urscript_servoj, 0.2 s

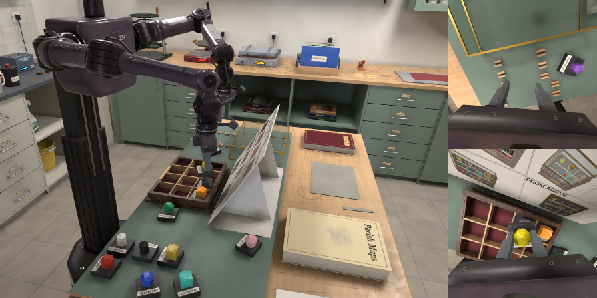R joints 97 18 -113 69 -73 13 106, 578 -127 122, 0 -1 -100, 58 -81 1, 31. L joints 111 56 -126 108 -68 5 -50, 451 290 123, 0 0 -100, -15 -99 0, 50. Torso joints 818. Base. Camera 1021 -993 673, -36 82 -45, 91 41 2
servoj([1.6856, 0.3223, -1.9688, 1.2024, -1.2743, 0.2235, 1.8417]) # right
rq_move(183) # right
servoj([1.9301, 0.9790, -2.2071, 1.8783, -1.1920, 0.0850, -0.8661]) # left
rq_move(138) # left
set_torso([0.818])
set_base([0.000, 0.000, 0.0000])

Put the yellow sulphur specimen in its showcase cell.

servoj([1.6905, 0.2037, -1.9744, 1.1784, -1.2622, 0.2511, 2.1240]) # right
rq_move(255) # right
servoj([1.9319, 0.9795, -2.2062, 1.8789, -1.1938, 0.0863, -0.8661]) # left
set_torso([0.817])
